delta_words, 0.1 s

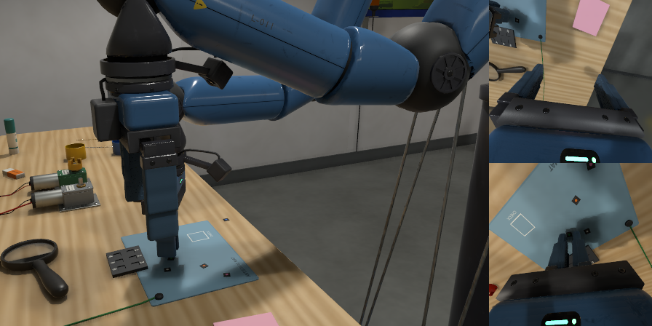R -121 354 663, 0 100 0, -4 0 -100, 13. L -101 198 457, 0 100 0, 41 0 -91, 94. Camera 380, 0 31 95, 100 1 0

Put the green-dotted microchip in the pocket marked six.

R down 8 away 2 tipaway 0 L down 1 near 1
